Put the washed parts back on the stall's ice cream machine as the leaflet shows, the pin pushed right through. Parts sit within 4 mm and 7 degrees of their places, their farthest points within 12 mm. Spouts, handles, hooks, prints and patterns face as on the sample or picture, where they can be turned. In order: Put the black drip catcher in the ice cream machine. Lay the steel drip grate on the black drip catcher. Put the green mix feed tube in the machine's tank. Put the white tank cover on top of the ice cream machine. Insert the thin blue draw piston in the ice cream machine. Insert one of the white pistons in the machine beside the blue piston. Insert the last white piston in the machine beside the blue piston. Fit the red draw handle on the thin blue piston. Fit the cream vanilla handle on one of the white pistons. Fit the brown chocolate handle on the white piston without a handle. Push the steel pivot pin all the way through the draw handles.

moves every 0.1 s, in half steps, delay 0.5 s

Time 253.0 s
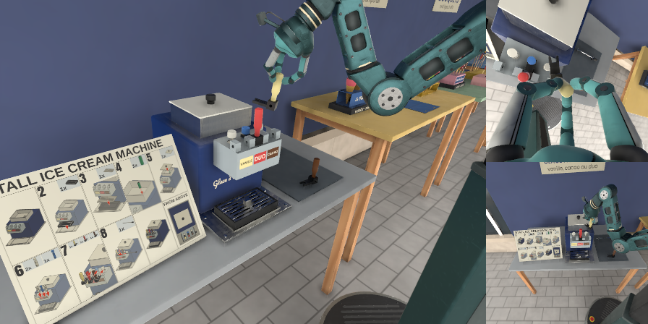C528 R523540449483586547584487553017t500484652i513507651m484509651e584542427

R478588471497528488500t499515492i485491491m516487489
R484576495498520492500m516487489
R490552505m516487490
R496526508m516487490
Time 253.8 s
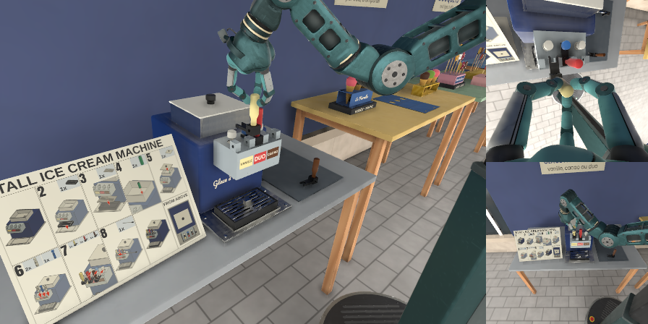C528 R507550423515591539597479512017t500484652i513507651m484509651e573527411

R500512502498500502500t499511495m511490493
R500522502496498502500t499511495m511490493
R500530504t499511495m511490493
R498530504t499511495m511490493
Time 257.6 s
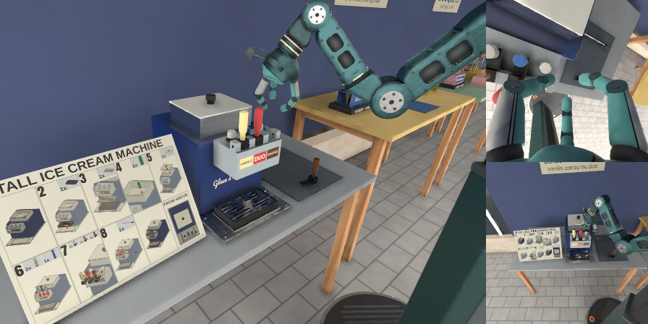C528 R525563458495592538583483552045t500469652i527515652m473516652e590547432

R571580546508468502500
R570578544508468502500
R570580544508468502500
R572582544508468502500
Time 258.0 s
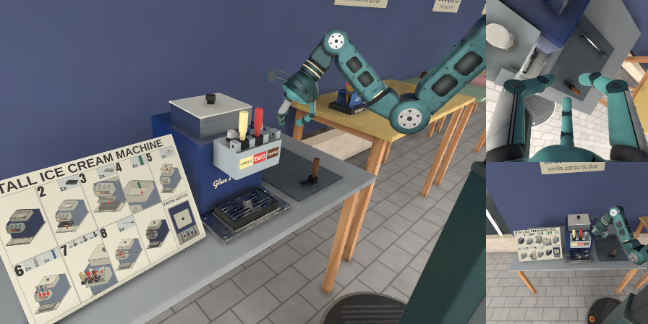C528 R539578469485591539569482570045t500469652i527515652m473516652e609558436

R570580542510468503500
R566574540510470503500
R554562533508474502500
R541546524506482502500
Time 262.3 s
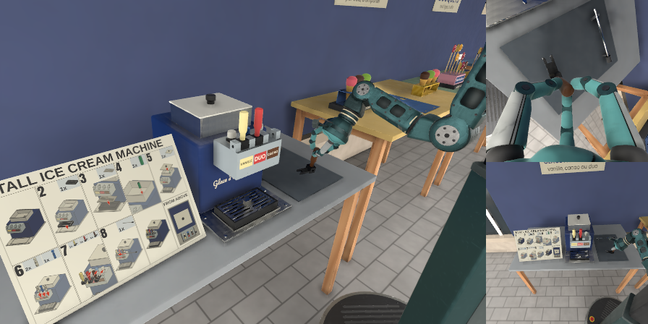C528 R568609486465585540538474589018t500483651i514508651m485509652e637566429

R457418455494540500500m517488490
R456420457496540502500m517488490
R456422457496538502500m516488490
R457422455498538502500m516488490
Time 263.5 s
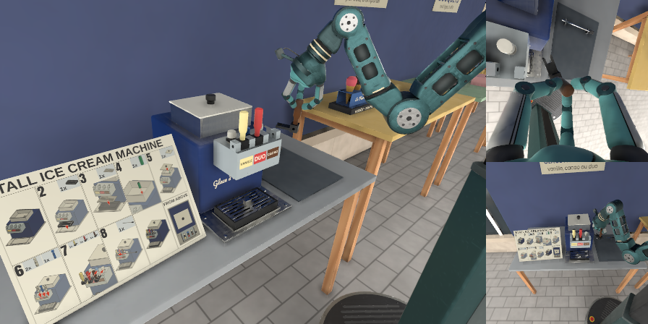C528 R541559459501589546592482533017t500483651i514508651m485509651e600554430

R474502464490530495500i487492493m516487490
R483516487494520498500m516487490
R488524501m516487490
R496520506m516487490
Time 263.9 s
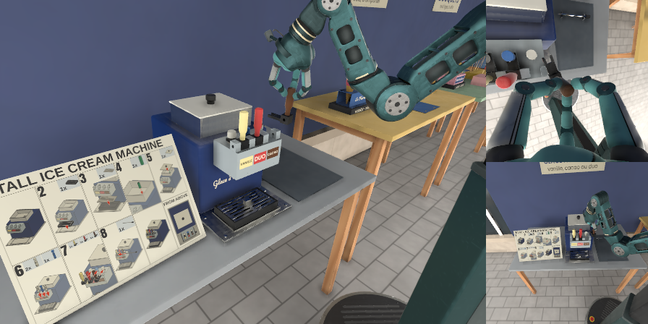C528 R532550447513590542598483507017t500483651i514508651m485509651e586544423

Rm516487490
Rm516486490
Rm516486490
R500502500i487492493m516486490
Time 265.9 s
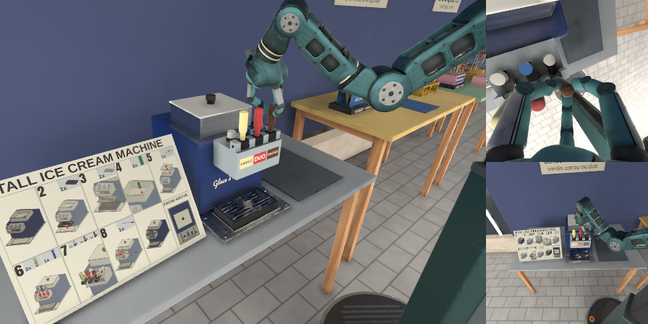C528 R521562445524591534597479486017t500483651i514508651m485509652e581539422

R498500502t500499500i501500500m499500500
Rt500499500
Rt500498500i501501500m499501500
R500496500t500498500i502501500m498501500
R500486500t500494500i506503500m495503500
R500468500t500492500i508505500m492504500
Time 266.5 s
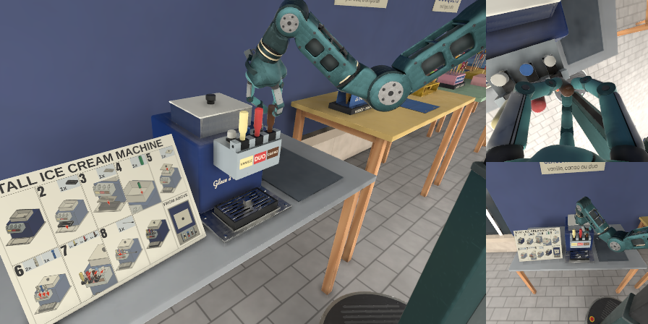C528 R521562446524591534597479486019t500482652i515508651m484509652e581539422

R502454504
R508454529496502504500i505503501
R519468557492502508500t500498501
R523490585491504512500
R524512600493504514500
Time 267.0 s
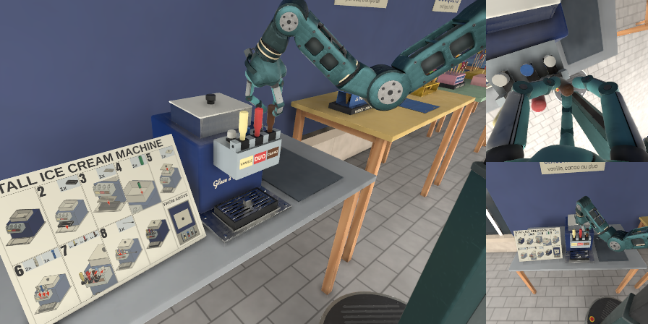C528 R521561446524591534597479487026t500478652i518510652m481511652e581538422

R526526606495504514500
R526530604497504514500
R524532602497504514500
R522532601497504514500
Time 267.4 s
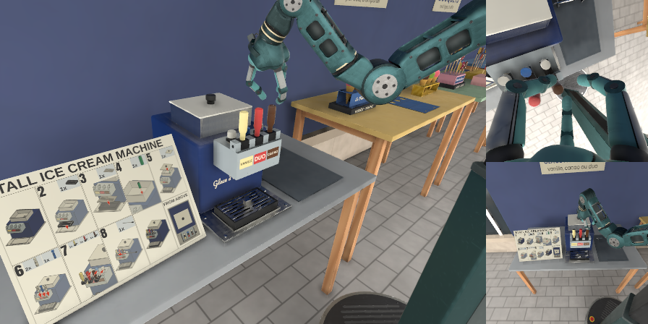C528 R522552451522593531597482486041t500472652i525514652m475514652e579536427

R522534601499504514500
R524536602499504514500
R526534602499504514500
R526534602499504516500
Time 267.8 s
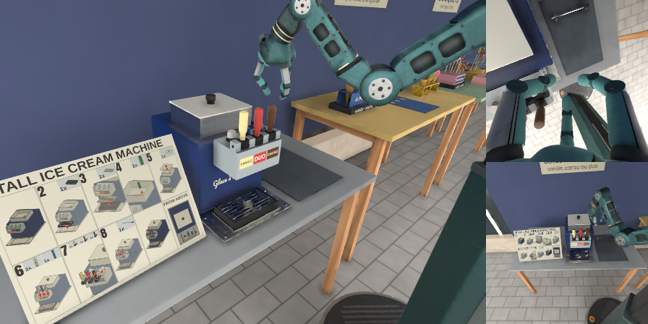C528 R527556472513595527598491484042t500471653i525514652m475515652e586541439

R526534600499504516500
R524534600499504516500
R524534602499504516500
R526534600501506516500
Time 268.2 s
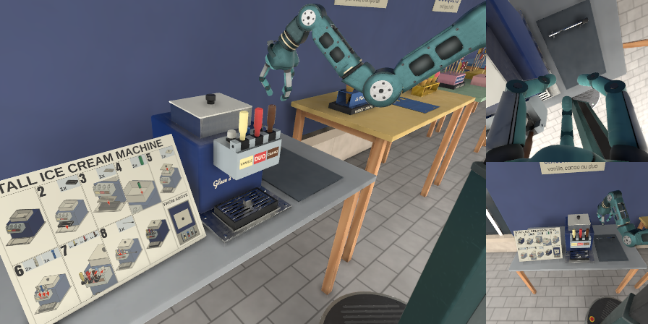C528 R532563493505597525598500481042t500471653i525514652m475515652e594545449

R528534600501506516500
R526534598501506516500
R526532596501506516500
R525530586501506516500
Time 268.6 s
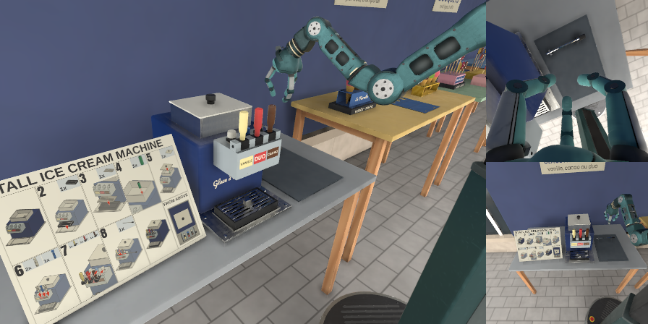C528 R537571514495597524597510478042t500471653i525514652m475515652e601546458

R520522565503504512500
R514514543504504508500
R505506520502502504500
R502502506
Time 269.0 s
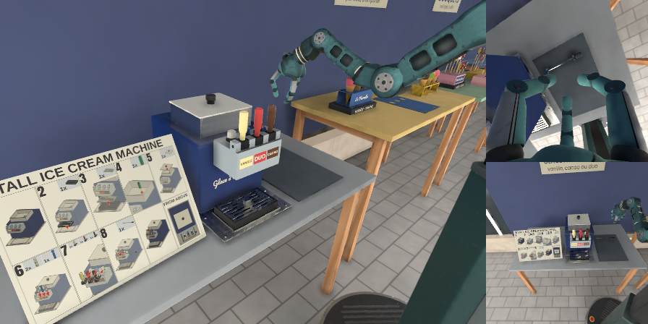C528 R542578535485596524594521474042t500471653i525514652m475515652e607543467

hold
hold
R500502500
R500510500e500512500
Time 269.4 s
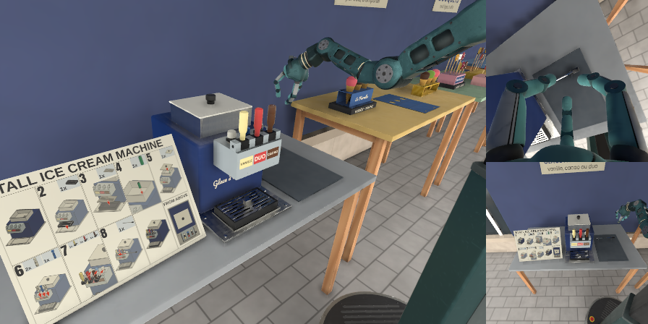C528 R546583549478594525591529471042t500471653i525514652m475515652e610539474

R500522500e500524500
R500532500e500536500
R500542500e500542500
R500552500e500546500
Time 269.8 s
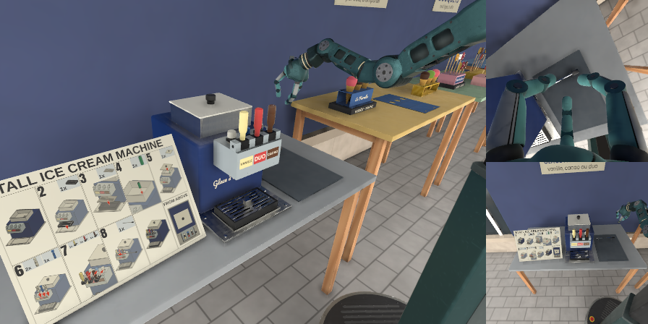C528 R546583550477594525591530471042t500471653i525514652m475515652e610539475

R500556500e500546500
R500550500e500546500
R500548500e500546500
R500546500e500546500
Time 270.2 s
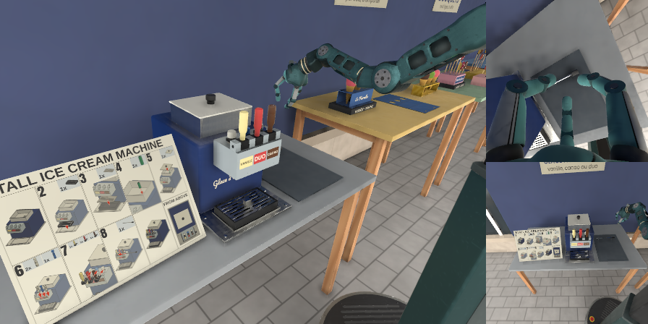C528 R546588550477594525591530471042t500471653i525514652m475515652e610543475

R500546500e500546500
R500544500e500546500
R500546500e500546500
R500544500e500546500
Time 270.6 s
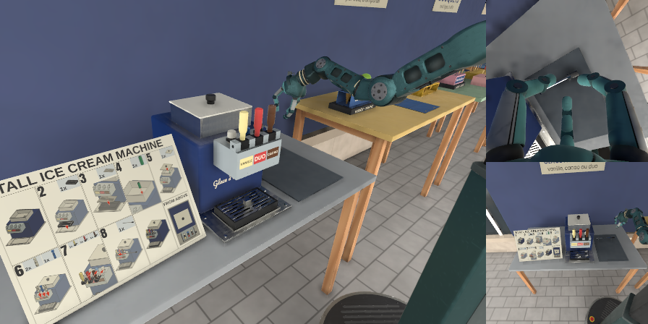C528 R546599550477594526591530471042t500471653i525514652m475515652e610552475

R500544500e500546500
R500546500e500546500
R500546500e500546500
R500546500e500546500
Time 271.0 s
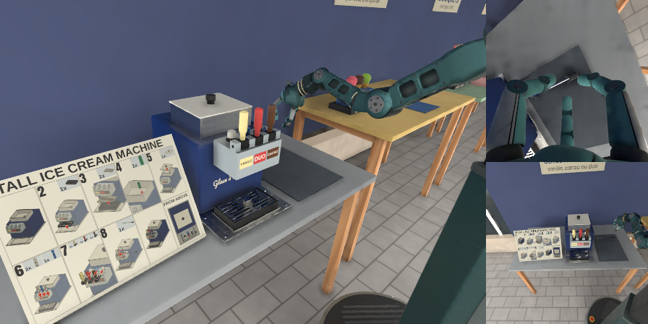C528 R546609550477594525591530471042t500471653i525514652m475515652e610562475

R500544500e500546500
R500544500e500546500
R500544500e500546500
R500538500e500546500
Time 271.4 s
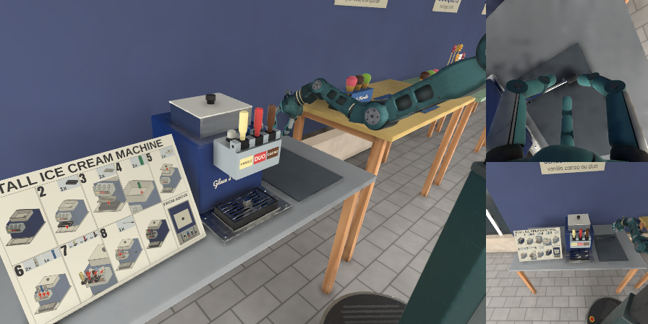C528 R546618550477594525591530471042t500471653i525514652m475515652e610572475

R500528500e500540500
R500516500e500524500
hold
hold
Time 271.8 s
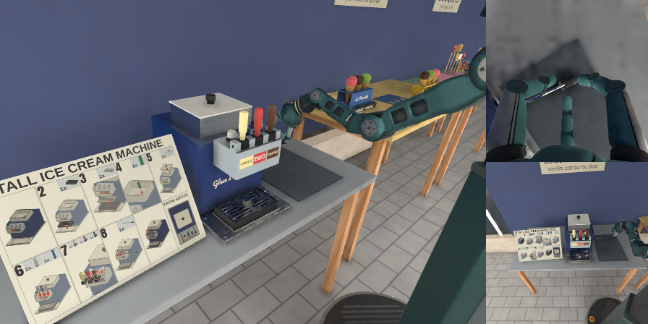C528 R546628550477594525591530471042t500471653i525514652m475515652e610581475

R500514498t500502499i499499500m501500500
R500528498t500504499i497498499m502499499
R498532498t500508498i492495497m508495498
R498526498t500501500i498499500m501499500
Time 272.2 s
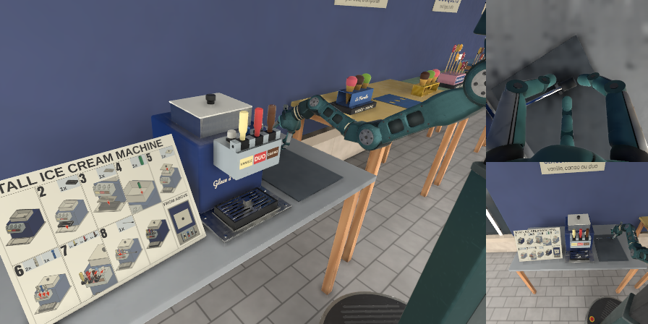C528 R546633550477594525591530471042t500471653i525514652m475515652e610589475

R500518498t500498501i502501501
R502510500
Rm498501501
hold
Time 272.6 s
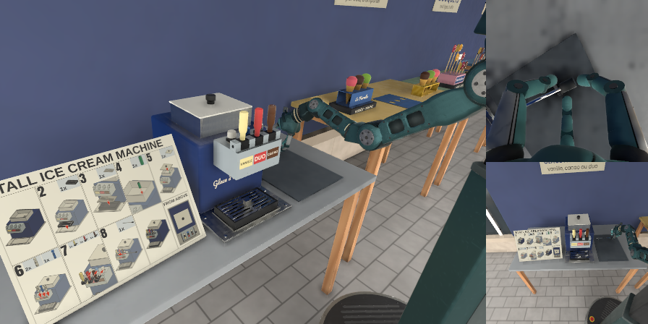C528 R546636550477594525591530471038t500473652i523513652m476514652e610589474

hold
R498502500t500503500i498499500m502499500
R498504500t500506500i496498500m504498500
Rm504498500
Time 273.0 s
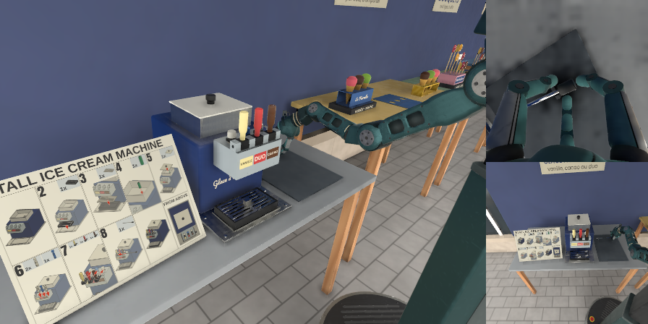C528 R546639550477594525591530471037t500473653i523513652m477513652e610589474

Rt500506500i496498500m504498500
Rt500506500i496498500m504498500
Rt500506500i496498500m504498500
Rt500501500i496497500m504497500
Rt500504498i495497498m505497498
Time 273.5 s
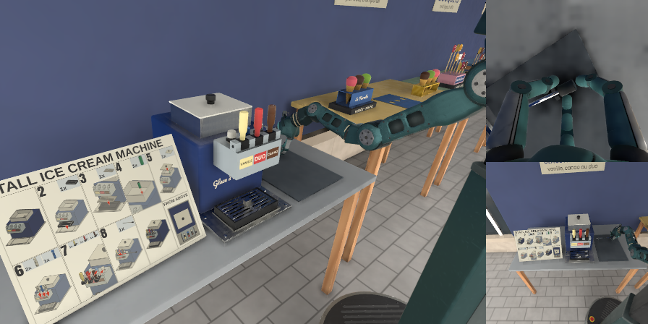C528 R545640550477594525591530471032t500477653i521512652m479512652e610589474

Rt500511494i488493493m513493493
Rt500517491i482489488m519489488
Ri482489489m520489488
Ri483490490
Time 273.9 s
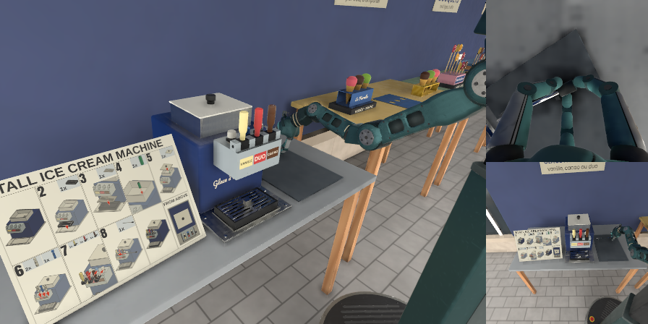C528 R545640550477594525591530471023t500482653i518510653m482511653e610589474

R500500500502500500500
Ri484491491
R500498500
R500492500
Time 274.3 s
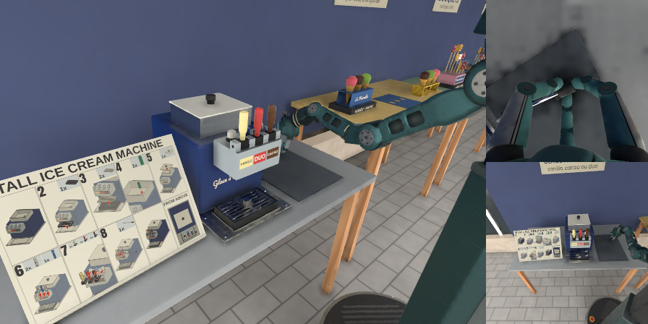C528 R545640550477594525591530471019t500484652i515509651m483510652e610589474

R502484500
R502478500
R502474500
R500474500i486492492m519488488
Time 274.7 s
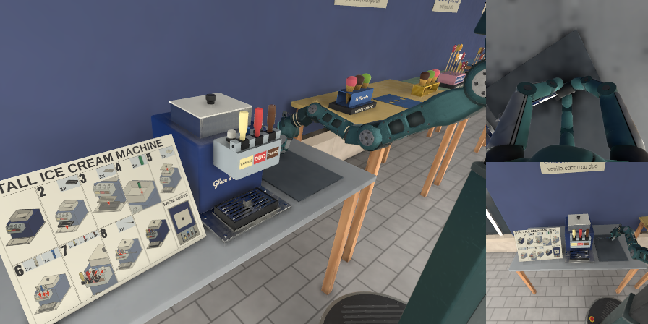C528 R545640550477594526591530471018t500484652i515508651m483510652e610589474

R500484500t500516492m519488488
R500494500m519487488
Rm519487488
Rm519487488
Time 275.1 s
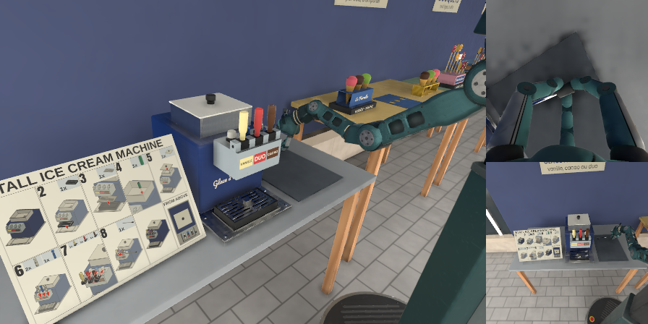C528 R546637550477594526591530471018t500484652i514508651m483510652e610590474

R502496498i487492493m518487488
R510482493500500502500m518487488
R525466483500500504500m518486488
R540446472502502506500m518486488
R550432463504504506500m518486488
R556424459504504506500t499516492m518486488
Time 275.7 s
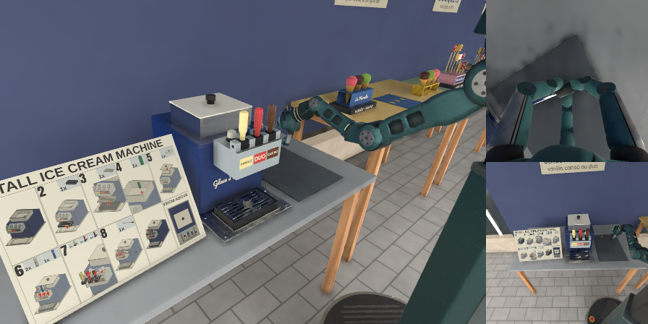C528 R546634550477594526591530471017t500484652i513508650m483510652e610589474

R558422459504506506500t499516492i487493493m518486488
R557420457504506506500t499516492m518485488
R559420457504506504500t499516492m518485488
R559420457502506504500t499516492m518485488
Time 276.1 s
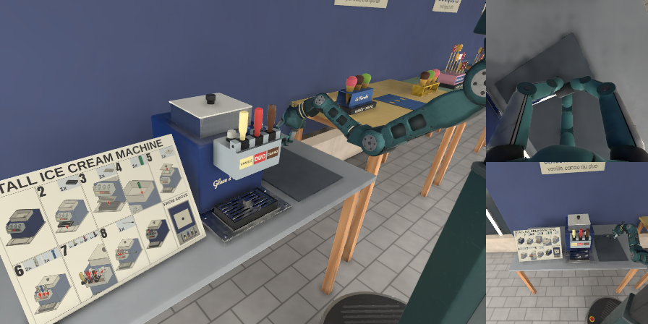C528 R550627547475593527590532471017t500484652i513508650m484510652e614594471

R559422457502506506500t499516492m518485488
R559422455502506506500t499516492m518485488
R557424455504506506500t499516492m518485488
R554426459504506506500t499516492i488493494m518484488
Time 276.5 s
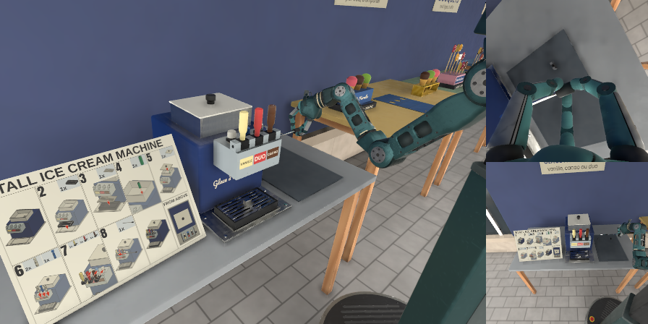C528 R562611538472591531587538469017t500484652i513508650m484510652e620601465

R548432463502506506500t499516492m518484488
R538448472500506504500t499516492m518484487
R525464481500504502500t499516492m518484487
R513482491t499516492m518484487
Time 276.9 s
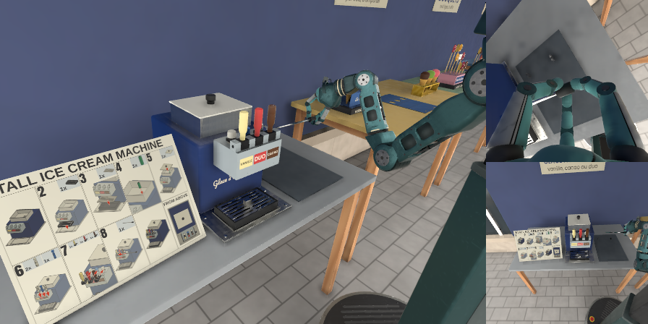C528 R574595529469589535584542466017t500484652i513508650m484510652e624602465

Rt499516492i489493494m518484487
Rt499516492m518484487
Rt499516491m518483487
Rt499517491m518483487 B499500501
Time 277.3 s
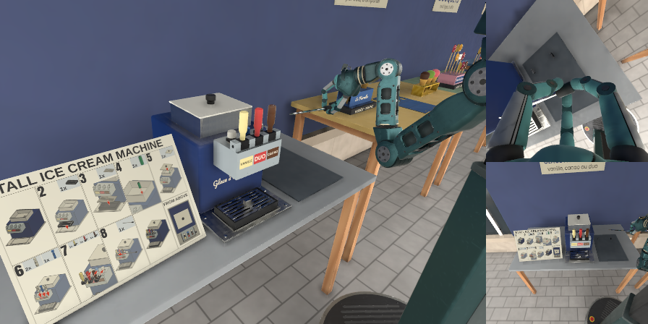C528 R584582522467586538581547464017t500484652i514508651m484509652e626601468

Rt499517491m518483486 B490500510
Rt499516491i489493494m517483487 B475499526
R496496494t499516492i489493495m517483488 B460499540
Rt499516492i490494495m517483488 B453498545
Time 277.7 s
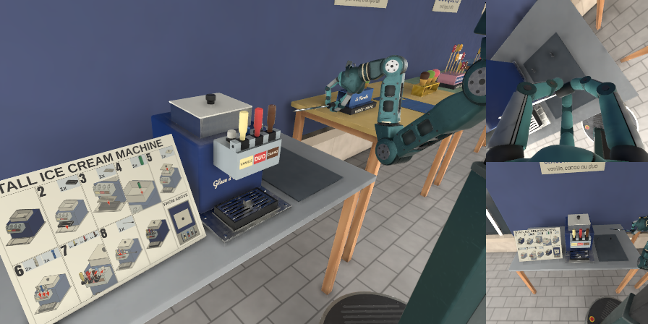C528 R585579520467586538580547463017t500484652i514508651m484509652e626600470

Rt499514493i493496496m514485489 B455499542
Rt499512494i497498498m512487491 B466499533
Rt499515493i493496497m516484489 B483500515
R501506513t499516491i491494495m518483487
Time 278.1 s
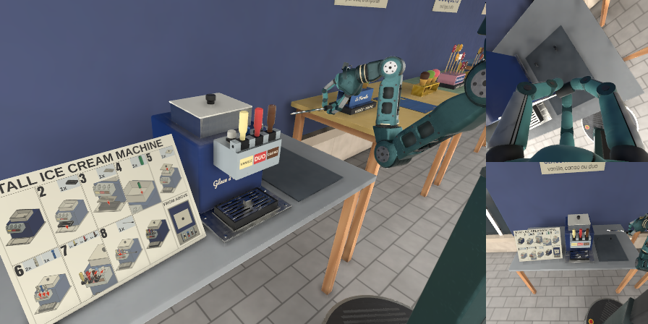C528 R579580512465587536582547467017t500484652i514508651m484509652e624600465

Rt499517491i489493495m518482487
Rt499517491i490494495m518482486
Rt499516492m518482487
Rt499516492m518483487
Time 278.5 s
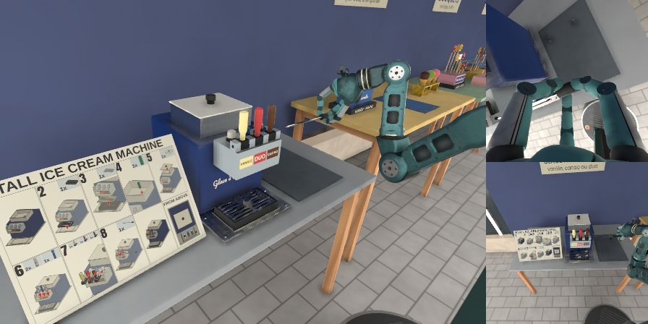C528 R570579485461586533585547477018t500484652i514508651m483510651e619599444

Rt499516492m517483487
Rt499516491i491494495m518482487
Rt499516492m518482487
Rt499516492m517482487
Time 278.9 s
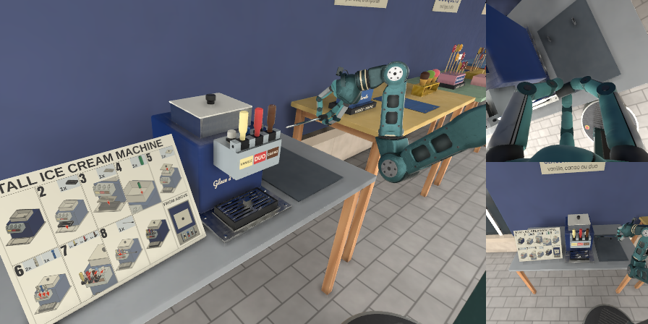C528 R570580487462586533585547476017t500484652i514508651m483510651e619600443

Rt499516492m517482487
R497500495t499516492i491495496m517482487
R486502489t499516491m517482487
R479506483t499516491m517482487
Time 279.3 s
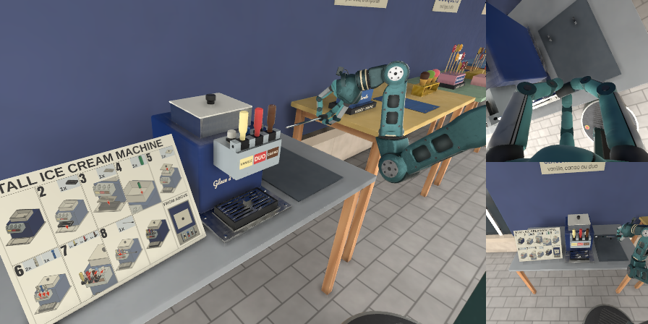C528 R570579487461586533585547477017t500484652i514508651m484510651e619600443

R478506481t499516492m517482487
R485504486t499516492i492495496m517482487
R494502492t499512495i497498499m512486492
Rt499511495m512487492
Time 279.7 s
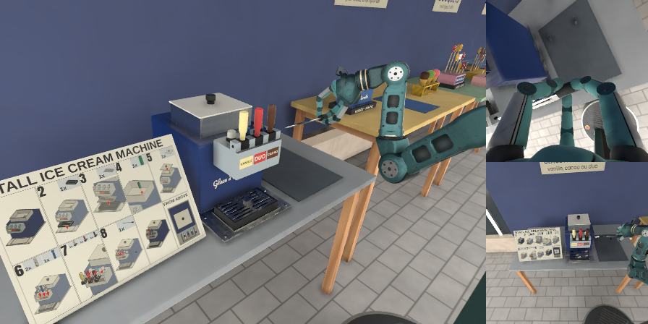C528 R569579486461586533585547477017t500484652i514508651m484510651e618600443

Rt499513494m513486491
Rt499513493m513486491
R498500500502500498500t499513493m513486491
R498500500505502495500t499513493m513486491
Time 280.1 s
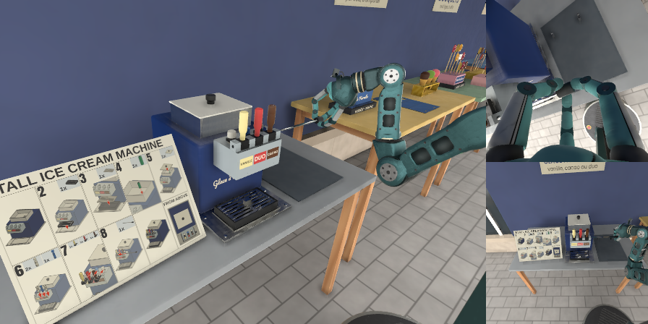C528 R565580483462586533585547477018t500484652i514508651m483510651e616600440

R498498500505504495500t499513494m513486491
Rt499513494m513486491
R497500497t499513494m513486491
R492500492t499513493m513486491
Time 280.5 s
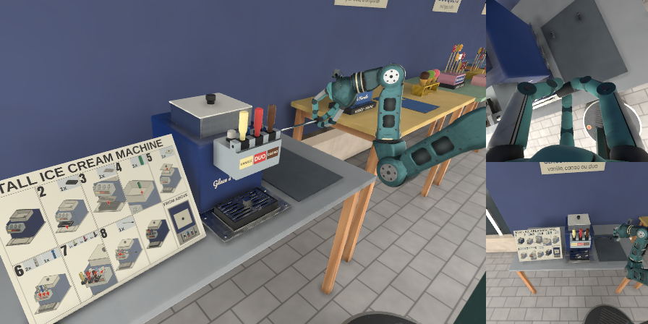C528 R565581483462586533585547477018t500484652i514508651m483510651e616601440

R486500489t499513493m513486491
R485500486t499513493m513486491
R481500483t499513494m513486491
R474500478t499514493i495497497m514485490
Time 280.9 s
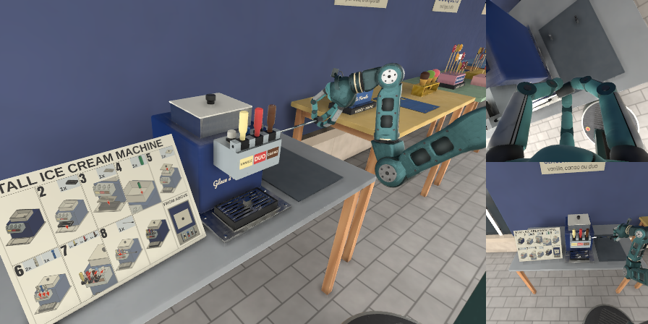C528 R565580483464586536586545476018t500484652i514508651m483510651e615600439

R466498470t499515492i493495496m516484489
R459498464t499516492i490494495m517483488
R457498464t499516492i489493495m517483488
R457500464t499516492i490493495m517483488
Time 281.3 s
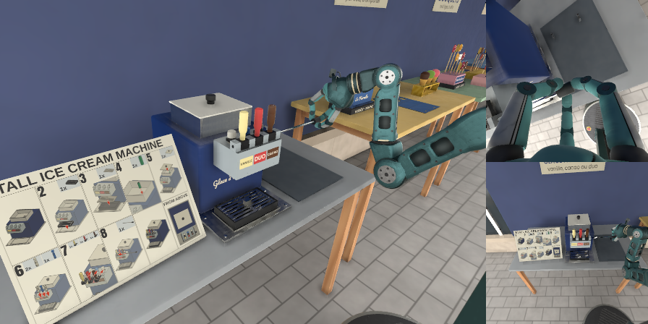C528 R562581480465586536586545476018t500484652i515508651m483510651e613601438

R459500464t499516492m517483488
R457500462t499516492m516483488
R457498462t499516492i490494495m516483488
R457498462t499516492m516483488
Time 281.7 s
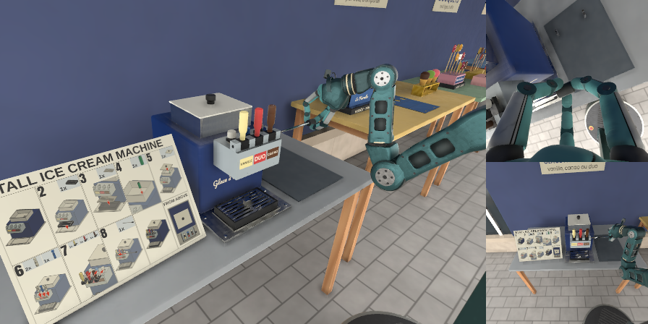C528 R557581476465586536586545476018t500484652i515508651m484510651e609601434

R457500464t499516492m516483488
R457500464t499516492m516483488
R457498464t499516492m516483488
R459498464t499516492i491494495m516483488
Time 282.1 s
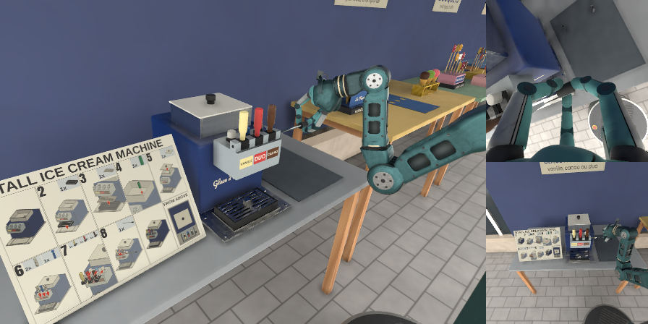C528 R549581469465586536586545476018t500484652i514508651m484510651e604600430

R459500464t499516492m516483488
R459500464t499516492m516483488
R460498466t499516492m516483488
R467498472t499516492m516483488
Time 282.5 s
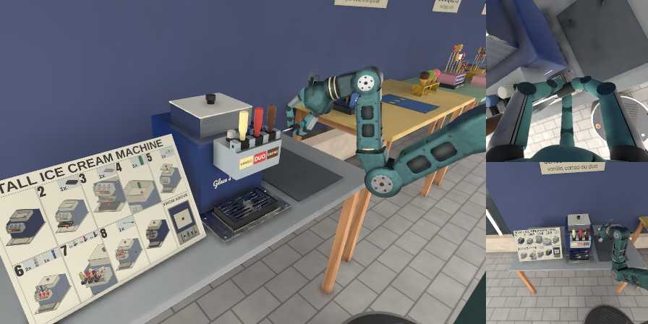C528 R542581463465586536586545476018t500484652i514508651m484510651e600600425

R473498475t499516492m516483488
R476500478t498516492m516483488
R481500483t498516492m516482488
R488498489t498516492i491495496m516482488
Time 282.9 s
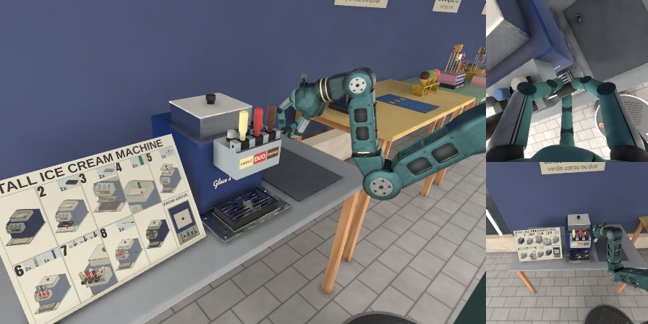C528 R535581457465586536586545476018t500484652i514508651m484510651e596599420

Rt498516492m516483489
Rt498516492m516483489
Rt498516492m516483489
R491500494t499509496i495497498m509491495
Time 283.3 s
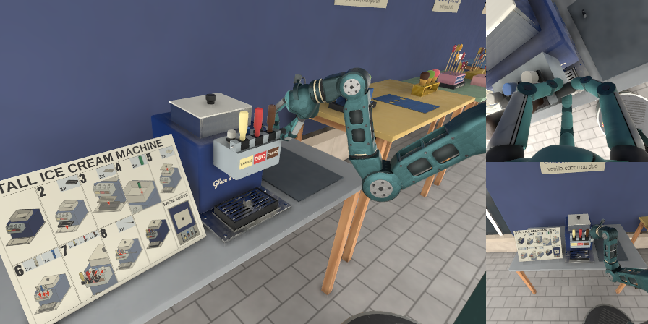C528 R531581453465586536586545476018t500484652i514508651m484509651e594598418

R497500497500500500500t500501500i499500500m501499500
R500500498t500499500i501500500m499500500
Rt500499500i501501500m499501500
R498498500t500499499i502501499m498501499
R500492500t500498499i502501500m497502500
R502478502t500490499i507504500m491505500
